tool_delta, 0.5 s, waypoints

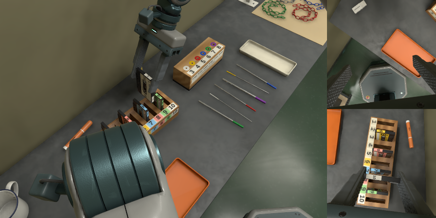R -47 551 482, -31 90 -30, -70 0 72, 63. L -38 472 85, 0 100 0, -7 0 100, 128. Camera 754, 1 82 57, 100 -1 0

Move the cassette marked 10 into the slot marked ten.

R418499511500499500489 L500499500500500500500
